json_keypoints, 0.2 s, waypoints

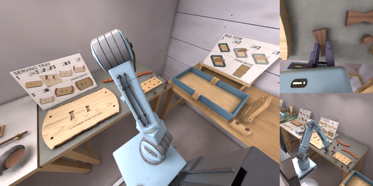R 433 -63 23, 19 5 -98, 25 -97 0, 18. Base. Camera 4 139 616, 54 -39 -75, -58 -81 0
{"arm": {"points": [410.0, -69.7, 140.7, 428.6, -45.0, 23.2, 438.0, -81.4, 23.1]}, "base": [0.0, 0.0, 0.000]}

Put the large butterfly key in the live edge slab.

{"arm": {"points": [410.2, -67.5, 149.7, 431.1, -51.3, 32.2, 436.1, -70.7, 32.1]}, "base": [0.0, 0.2, 0.000]}
